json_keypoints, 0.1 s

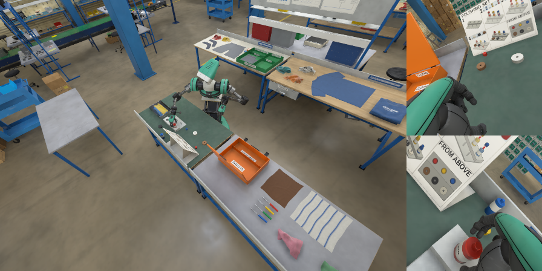R 604 -362 78, 0 3 -100, 96 -27 0, 58, tips 15 10 124, 24 83 125, 6 83 125, -10 40 66, -21 39 59. L 450 203 183, 6 -19 -98, -98 19 -9, 23, tips 15 -21 124, 15 -73 125, 6 -43 74, -10 -40 66, -21 -39 60. Base. Camera 1900 559 1656, -58 -25 -78, -25 96 -12
{"right": {"points": [603.9, -365.4, 198.1, 566.5, -351.6, 78.3, 641.8, -373.0, 77.9], "thumb": [14.7, 10.0, 124.5], "index": [24.1, 83.3, 125.5], "middle": [6.2, 83.4, 125.1], "ring": [-9.9, 40.2, 65.8], "little": [-21.2, 39.4, 59.3]}, "left": {"points": [443.3, 225.7, 300.2, 429.3, 207.0, 180.5, 471.0, 199.1, 184.5], "thumb": [14.8, -20.5, 124.3], "index": [15.3, -72.9, 125.4], "middle": [6.3, -43.4, 74.1], "ring": [-9.5, -40.0, 66.1], "little": [-21.3, -39.3, 59.9]}, "base": [0.0, 0.0, 0.000]}

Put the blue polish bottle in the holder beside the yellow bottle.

{"right": {"points": [604.0, -365.5, 209.7, 566.6, -351.6, 89.9, 642.1, -373.0, 89.5], "thumb": [14.6, 10.1, 124.5], "index": [24.1, 83.5, 125.5], "middle": [6.1, 83.5, 125.0], "ring": [-10.0, 40.1, 65.4], "little": [-21.3, 38.6, 60.0]}, "left": {"points": [443.4, 225.9, 300.1, 429.6, 207.2, 180.5, 471.0, 199.3, 184.5], "thumb": [15.0, -20.4, 124.3], "index": [15.2, -73.0, 125.4], "middle": [6.3, -43.4, 74.2], "ring": [-9.6, -40.2, 65.5], "little": [-21.1, -39.2, 59.3]}, "base": [0.0, -0.1, 0.000]}
